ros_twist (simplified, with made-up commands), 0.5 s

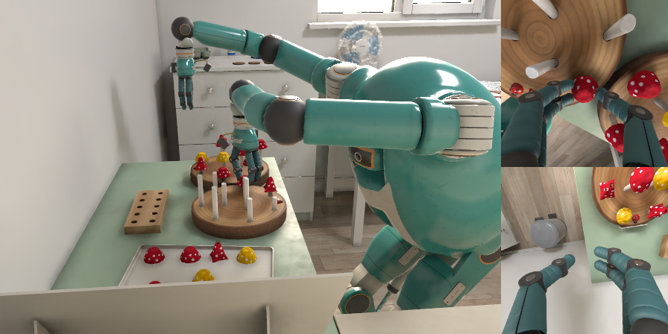R 506 -526 203, -1 0 -100, 29 96 0, 28, tips 0 -23 146, 12 22 146, -12 22 146. L 408 -177 63, 1 1 -100, 38 -93 -1, 31, tips 0 25 145, 12 -23 147, -12 -23 146. Base. Camera 677 874 528, -24 -90 -37, -96 27 -1

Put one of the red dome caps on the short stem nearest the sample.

right_twist: {linear: {x: 0.000, y: 0.000, z: 0.000}, angular: {x: 0.00, y: 0.00, z: 0.00}}
right_gripper: {position: 0.028}
right_thumb: {thumb_x: 0.000, thumb_y: 0.000, thumb_z: 0.000}
right_index: {index_x: 0.000, index_y: 0.000, index_z: 0.000}
right_middle: {middle_x: 0.000, middle_y: 0.000, middle_z: 0.000}
left_twist: {linear: {x: 0.000, y: 0.000, z: 0.000}, angular: {x: 0.00, y: 0.00, z: 0.00}}
left_gripper: {position: 0.044}
left_thumb: {thumb_x: 0.000, thumb_y: 0.024, thumb_z: 0.002}
left_index: {index_x: 0.000, index_y: -0.024, index_z: 0.000}
left_middle: {middle_x: 0.000, middle_y: -0.021, middle_z: 0.000}
cmd_vel: {linear: {x: 0.000, y: 0.000}, angular: {z: 0.000}}
